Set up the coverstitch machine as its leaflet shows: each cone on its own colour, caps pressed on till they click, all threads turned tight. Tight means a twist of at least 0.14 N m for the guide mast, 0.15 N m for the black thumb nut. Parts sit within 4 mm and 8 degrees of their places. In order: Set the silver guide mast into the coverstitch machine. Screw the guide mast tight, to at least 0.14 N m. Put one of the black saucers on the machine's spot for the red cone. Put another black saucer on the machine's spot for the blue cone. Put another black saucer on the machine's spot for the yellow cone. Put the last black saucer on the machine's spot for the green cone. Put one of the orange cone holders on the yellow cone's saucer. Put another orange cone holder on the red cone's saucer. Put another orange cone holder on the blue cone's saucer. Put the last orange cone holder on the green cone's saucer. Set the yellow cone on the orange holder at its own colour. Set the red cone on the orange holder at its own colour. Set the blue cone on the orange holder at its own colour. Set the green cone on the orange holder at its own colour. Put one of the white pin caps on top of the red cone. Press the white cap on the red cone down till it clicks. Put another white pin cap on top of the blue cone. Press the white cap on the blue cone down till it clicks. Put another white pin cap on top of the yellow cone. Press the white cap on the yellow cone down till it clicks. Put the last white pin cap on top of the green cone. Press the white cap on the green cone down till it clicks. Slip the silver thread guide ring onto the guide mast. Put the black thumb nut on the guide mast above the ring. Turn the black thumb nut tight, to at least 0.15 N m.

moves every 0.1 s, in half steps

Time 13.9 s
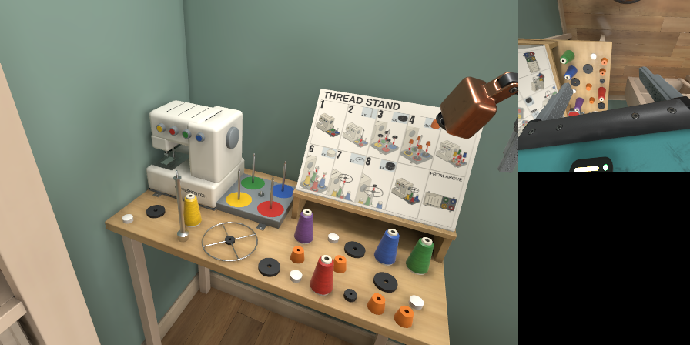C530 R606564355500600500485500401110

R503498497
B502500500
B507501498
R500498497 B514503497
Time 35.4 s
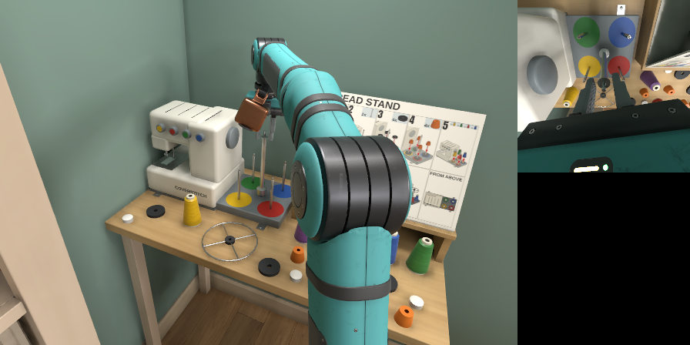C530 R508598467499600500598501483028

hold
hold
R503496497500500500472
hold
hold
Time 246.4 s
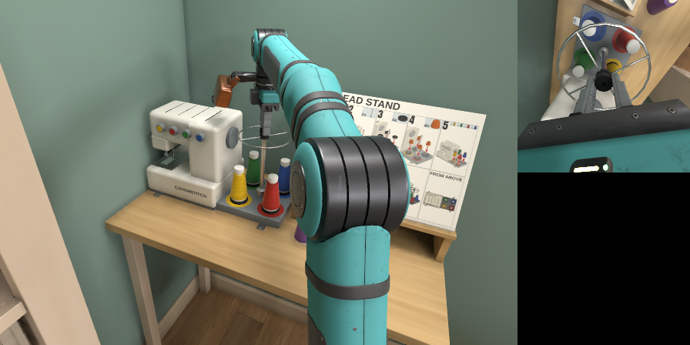C530 R509593467500600500507500400027

R500496497500640500500
R502496499500640500500
R502496499500640500500
R500496497500640500500
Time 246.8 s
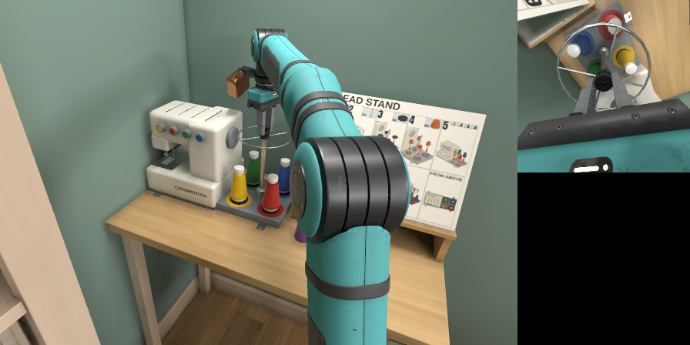C530 R509593467500600500431500428027

R500496497500640500500
R500496497500640500500
R500496497500640500500
R500496497500640500500
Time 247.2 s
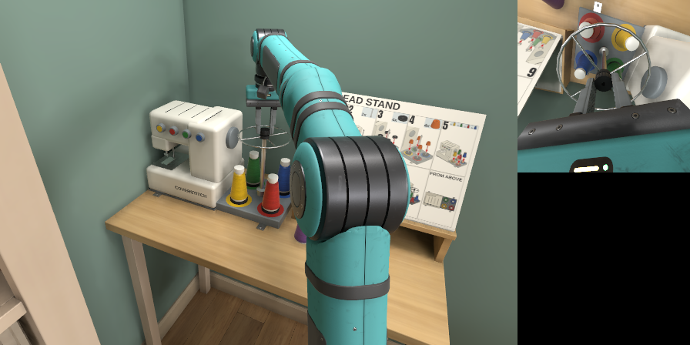C530 R509593467500600500400500503027

R502496499500640500500
R502496499500640500500
R502496499501640502500
R500496497501640502500
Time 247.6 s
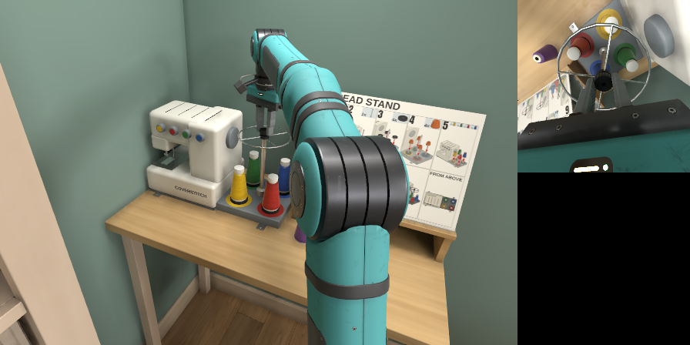C530 R509593467500600500435500576027

R500496497500642500500
R502496499500642500500
R502496499500640500500
R502496499500640500500
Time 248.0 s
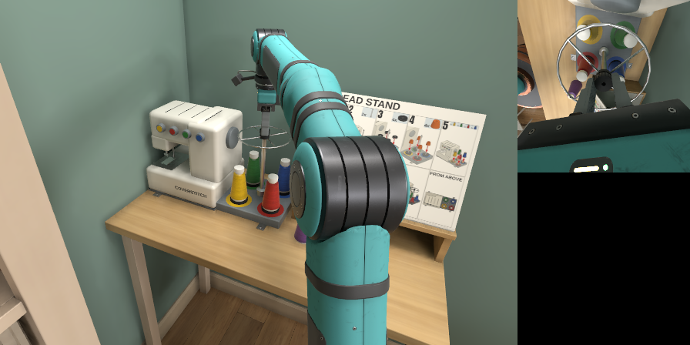C530 R509593467500600500514500599027

R502496499500640500500
R502496499500640500500
R502496499500632500500
R502496499502594499500
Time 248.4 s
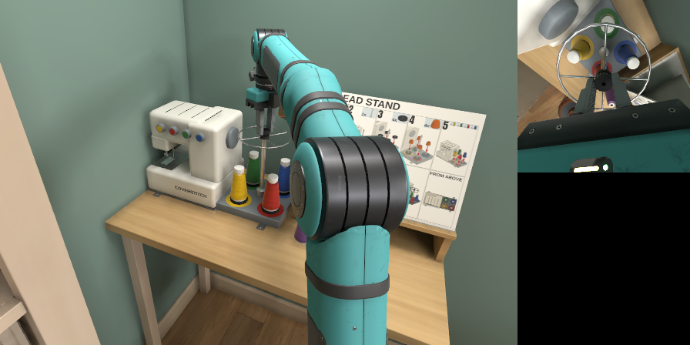C530 R509593467500600500582500557027

hold
R502496499500516500500
hold
hold
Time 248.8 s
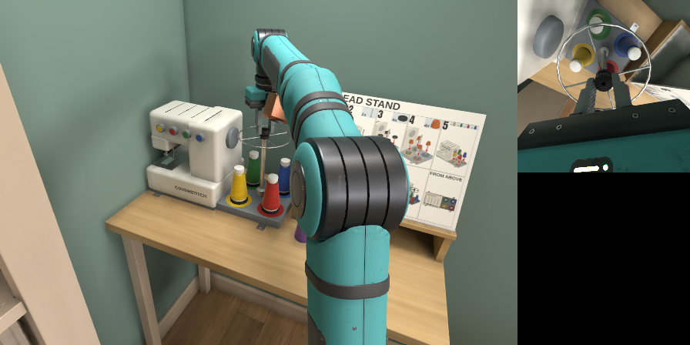C530 R509593467500600499593501538027

R502496499502498499510
R502496499502498499509
hold
R500498497500500500500
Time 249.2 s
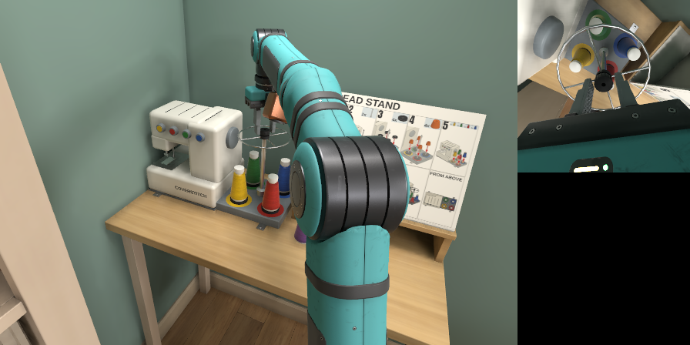C530 R509593467500600500592500538036

R502498496500492500500
R502498496500454500500
R502496496500408500500
R500496497500376500500
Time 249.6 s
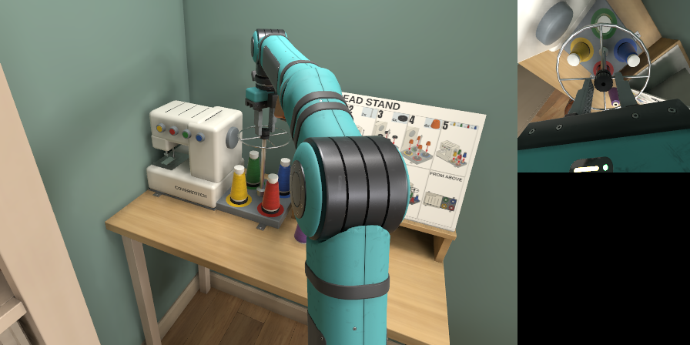C530 R509593467500600500576500566036

R500496497500364500500
R500498497500360500500
R500496497501360502500
R500496497501360502500
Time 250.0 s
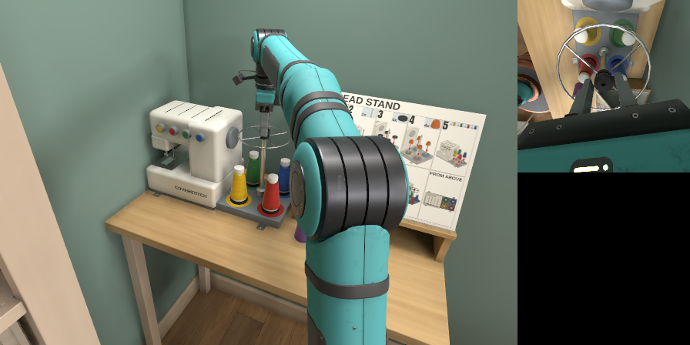C530 R508593467500600499503501600036

R502496499501360502500
R503496497502360499500
R503498497502360499500
R502496496503360500500
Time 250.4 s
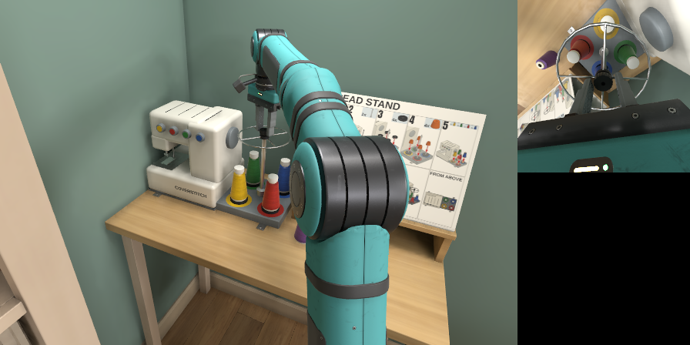C530 R509593467500600500428501569036

R500496497501360502500
R500496497501360502500
R500498497500360500500
R500498497500360500500
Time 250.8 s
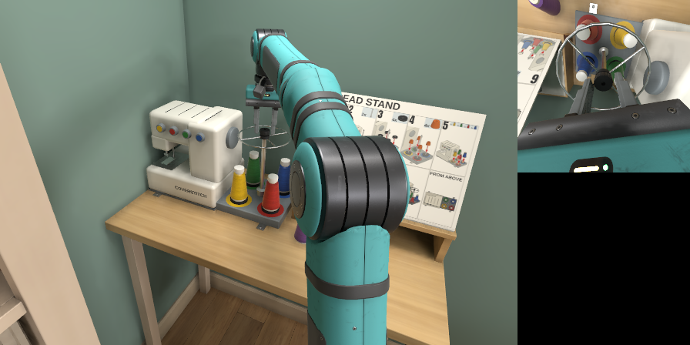C530 R508593467500600500400500493036

R502496496500360500500
R503496497501360502500
R503496497501360502500
R502496499500360500500
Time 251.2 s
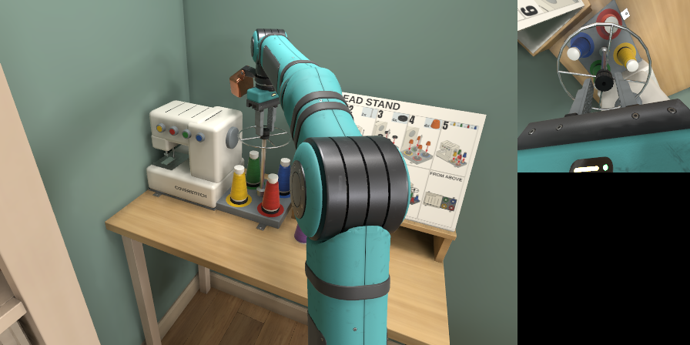C530 R509593467500600500439500421036

R500498497500360500500
R500498497498360501500
R500498497498360501500
R500496497500360500500
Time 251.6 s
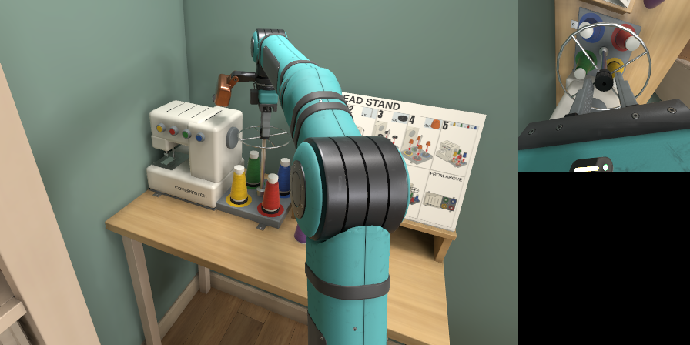C530 R508593467500600500518500402036

R500496497500366500500
R502496496500406500500
R503496497500450500500
hold
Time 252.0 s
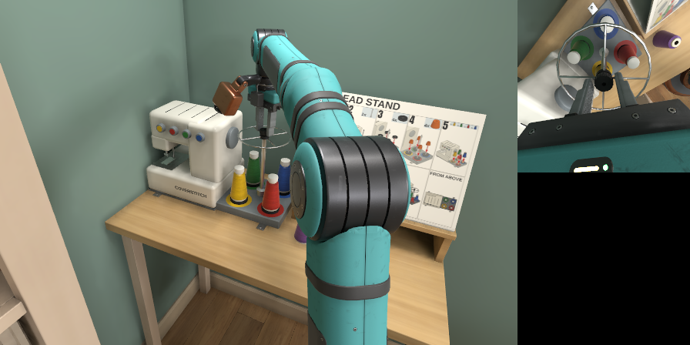C530 R509593467500600500564500424036

hold
R500496497
R500496497500502500464
hold
hold
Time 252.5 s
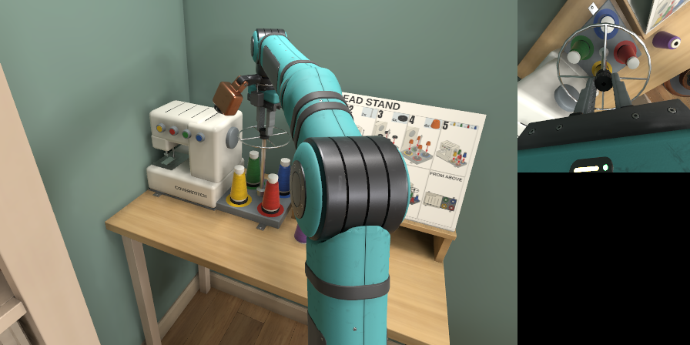C530 R509593467500600500564500424026

hold
R500496497500508500500
R500496497500546500500
R500496497500590500500
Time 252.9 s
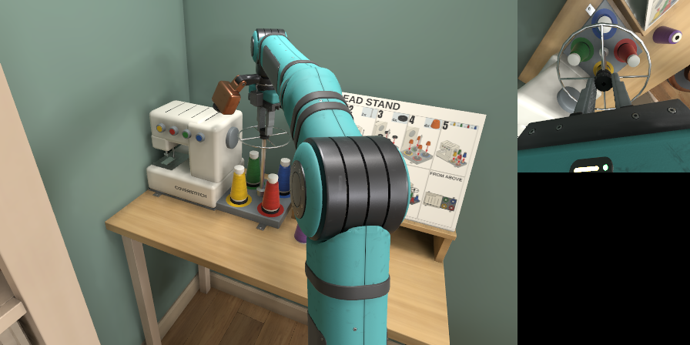C530 R509593467500600500553500415026

R500496497500624500500
R500498497500636500500
R500498497500640500500
R502498499500640500500
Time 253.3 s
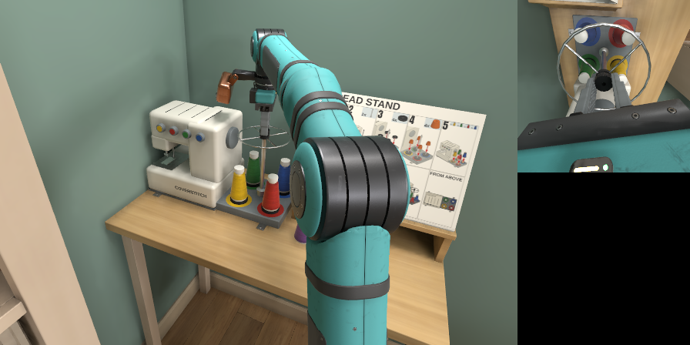C530 R509593467500600500476500403026

R502498499500640500500
R502498499501640502500
R500498497501640502500
R500498497501640502500
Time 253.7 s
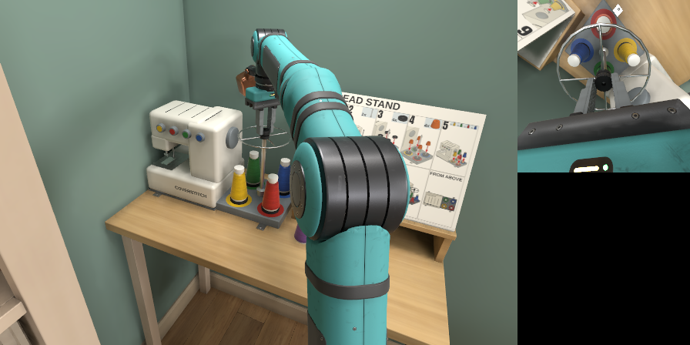C530 R509593467500600500412500453026

R500498497500640500500
R502498499500640500500
R502498499500640500500
R502498499500640500500
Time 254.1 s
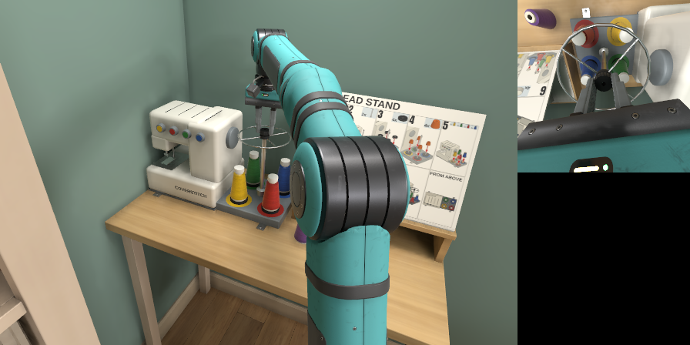C530 R509593467500600500406500534026

R502498499502640499500
R502498499502640499500
R502498499500642500500
R502498499500642500500
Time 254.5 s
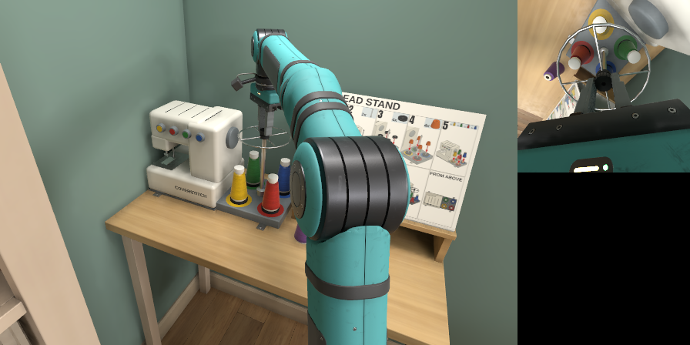C530 R509593467500600500462500593026

R502498499500640500500
R502498499500640500500
R502498499500640500500
R502498499500640500500
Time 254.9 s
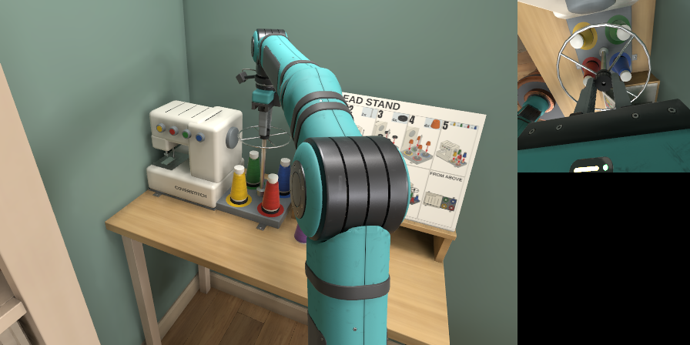C530 R508593467500600500543500590026

R502498499500640500500
R502498499500632500500
R500498497500594500500
R500498497500550500500
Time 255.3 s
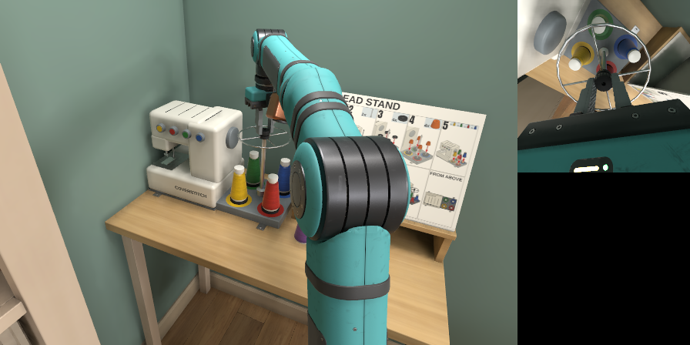C530 R508593467500600500591500541026

hold
hold
hold
R502498499500500500510
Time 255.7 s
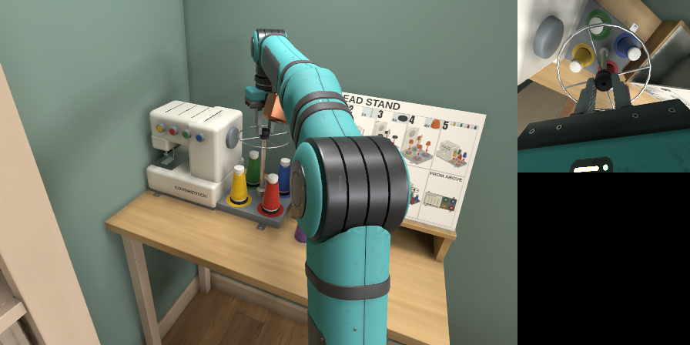C530 R508593467500600500593500538026

hold
hold
R502496496
R502496496500492500500
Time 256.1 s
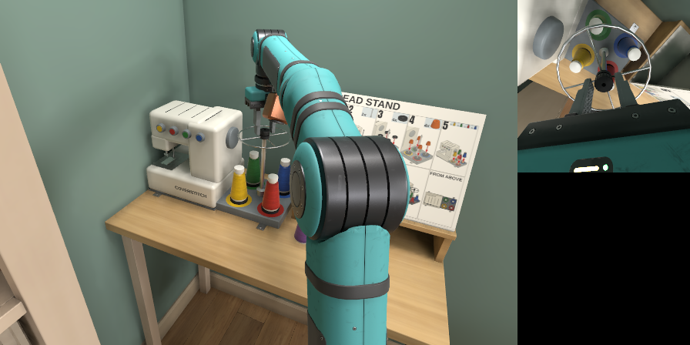C530 R508594467500600500593500538036

R502496496500452500500
R500496497500408500500
R500496497500376500500
R500496497500364500500
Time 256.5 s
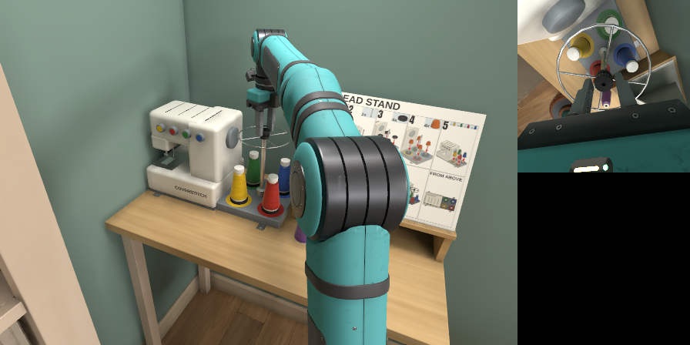C530 R508594467500600500561500579036

R500496497500360500500
R502496499500360500500
R503496497501360502500
R503498497501360502500
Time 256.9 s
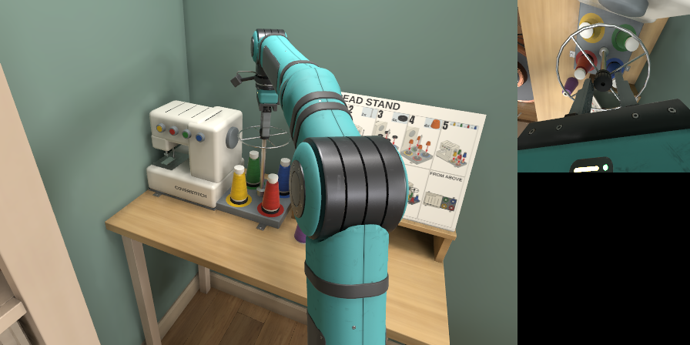C530 R509594467500600499482501598036

R502496496503360500500
R500496497503360500500
R500496497503360500500
R500498497500360500500
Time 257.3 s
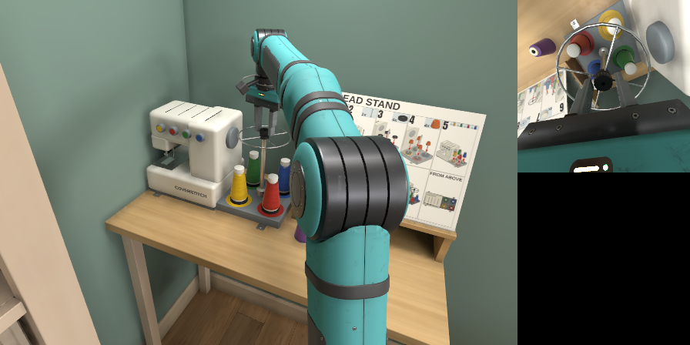C530 R509593467500600500415500553036

R500498497500360500500
R500496497500360500500
R502496496501360502500
R503496497501360502500
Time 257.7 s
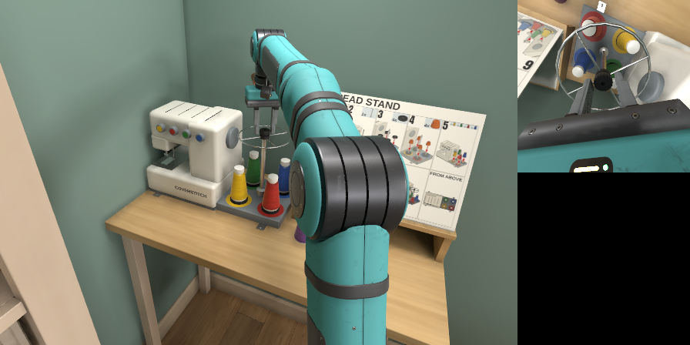C530 R508593467500600500404500472036

R503496497501360502500
R502498499500360500500
R500498497500360500500
R500498497500360500500
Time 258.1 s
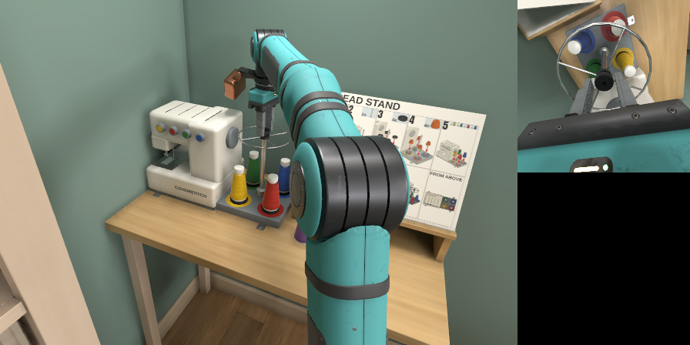C530 R508594467500600500456500410036

R502496496498360501500
R502496496498360501500
R502496499498360501500
R502496499500368500500
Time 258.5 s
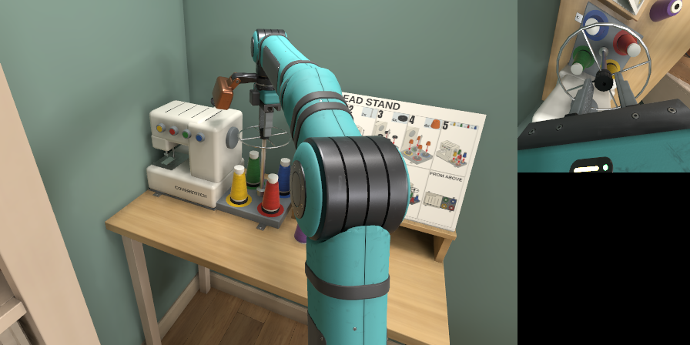C530 R509593467500600500538500407036

R502496499500406500500
R500496497500450500500
hold
hold
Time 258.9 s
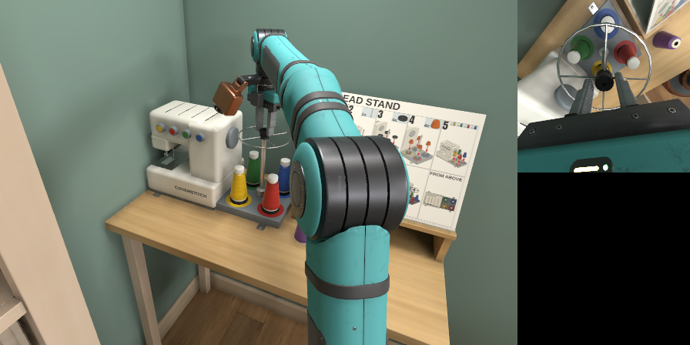C530 R508593467500600500565500424036

hold
R502498496500502500464
hold
hold
hold
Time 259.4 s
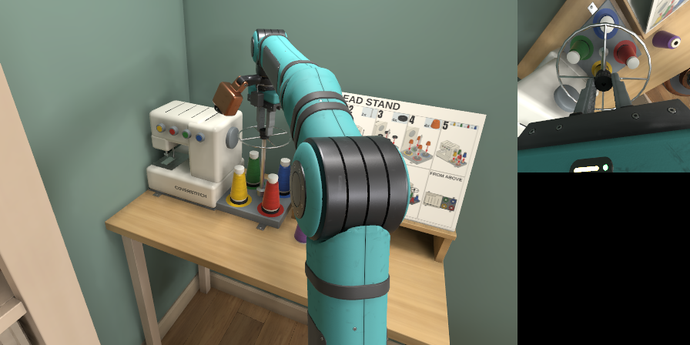C530 R509594467500600500564500423026

R502496499500506500500
R502496499500546500500
R502496499500590500500
R500496497500624500500
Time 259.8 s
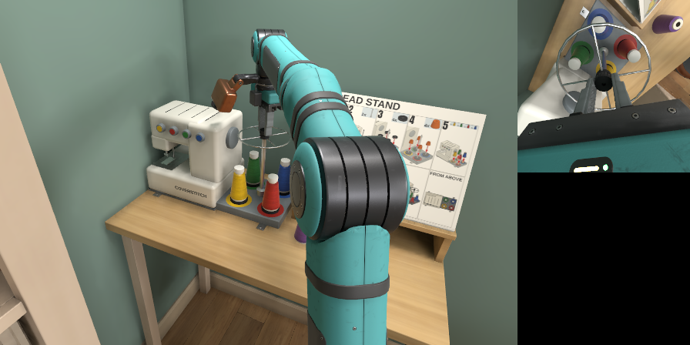C530 R509594467500600500537500407026

R500496497500636500500
R500496497500640500500
R500496497500640500500
R502496499500640500500
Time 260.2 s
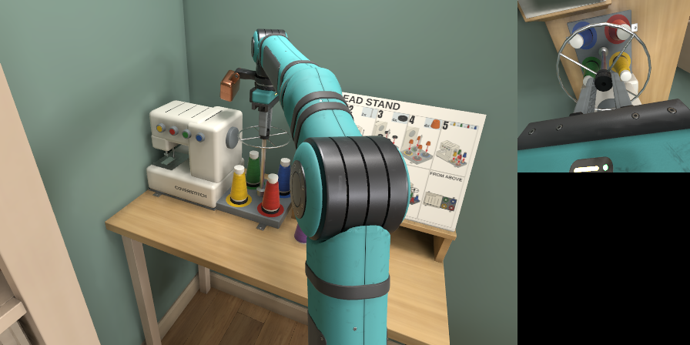C530 R509594467500600500457500410026

R502498499500640500500
R502498499500640500500
R500498497500640500500
R500498497500640500500
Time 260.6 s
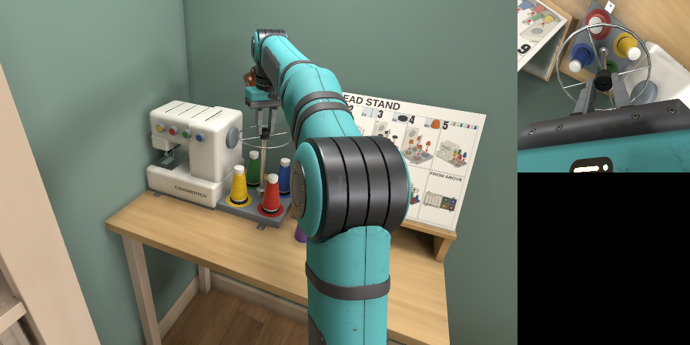C530 R509594467500600500404500472026

R500498497500642500500
R502498499500642500500
R502498499500640500500
R502498499500640500500
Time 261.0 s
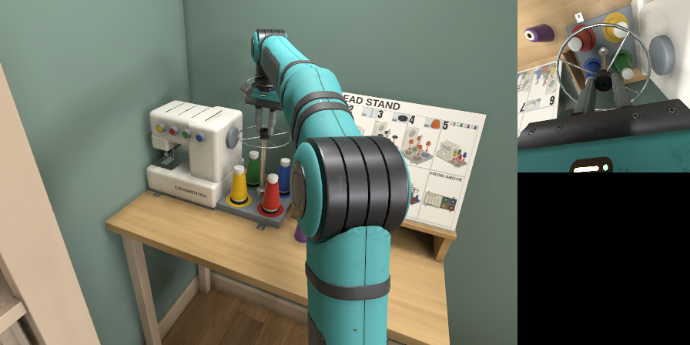C530 R509594467500600500415500553026

R502498499500640500500
R500498497500640500500
R500498497500640500500
R502498499500640500500
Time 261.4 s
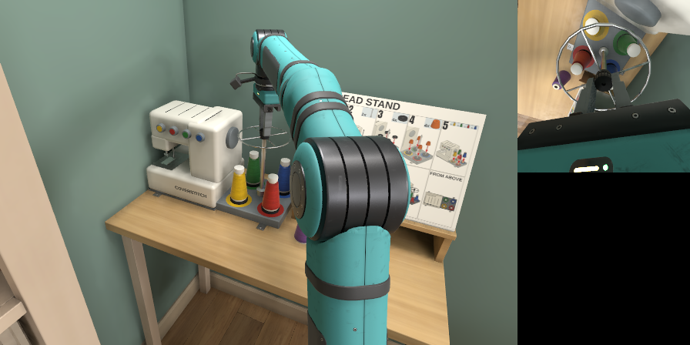C530 R509594467500600500482500598026

R502498499500640500500
R502498499500640500500
R502498499500640500500
R502498499500640500500
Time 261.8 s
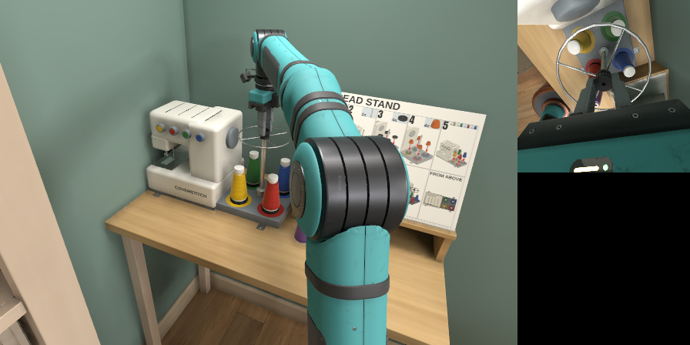C530 R509594467500600500561500579026

R502498499500632500500
R502498499500594500500
R500498497500550500500
hold
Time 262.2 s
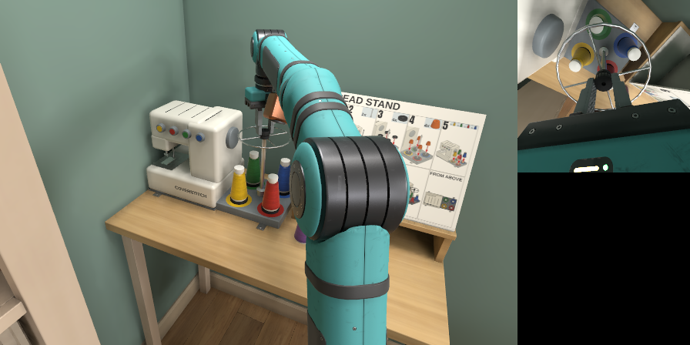C530 R509594467500600500592500539026

hold
hold
R502498499501500502510
hold
hold
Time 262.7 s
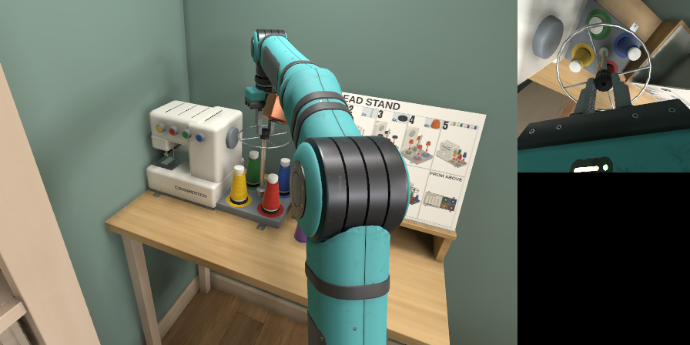C530 R509594467500600500593500538026

hold
hold
hold
R502494496500492500500
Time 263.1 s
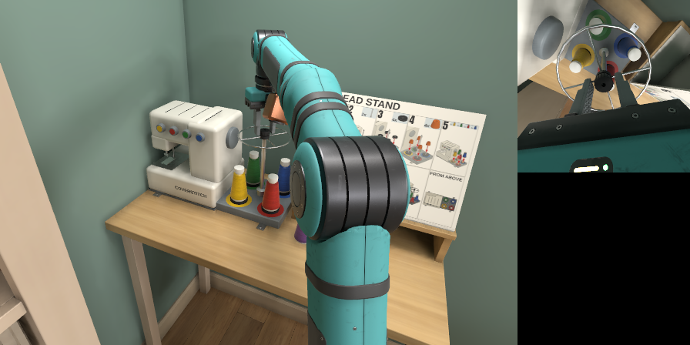C530 R509594467500600500592500538036

R502496496500454500500
R500496497500408500500
R500498497500376500500
R500496497500362500500
